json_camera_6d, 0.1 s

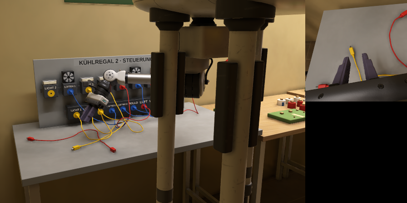R -300 78 1324, -48 84 -24, -66 -17 74, 28. Base. Camera 508, 0 -97 -24
{"arm": {"position": [-0.300, 0.078, 1.324], "rotation": [-0.579, -0.514, -0.633, -0.656, -0.166, 0.736], "gripper": 0.028}, "base": [0.000, 0.000, 0.000]}

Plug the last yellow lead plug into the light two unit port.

{"arm": {"position": [-0.307, 0.107, 1.308], "rotation": [-0.485, -0.492, -0.723, -0.777, -0.136, 0.614], "gripper": 0.028}, "base": [0.000, 0.000, 0.000]}
